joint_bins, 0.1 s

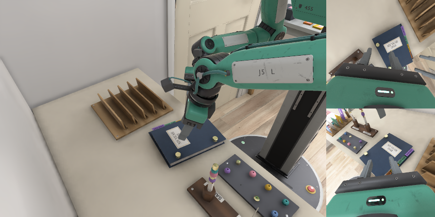R joints -30 2 14 125 53 -62 122, 386 -231 112, 64 51 -57, 62 -78 -1, 50. L joints 86 1 -117 86 76 -49 -137, 542 -139 158, 16 -24 -96, -77 -63 3, 53. Torso joints 767. Base. Camera 851 152 617, -46 -58 -67, -77 64 -2

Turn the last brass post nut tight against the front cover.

128 128 128 128 128 128 128 117 130 135 131 142 108 130 151 135 128 128 128 128
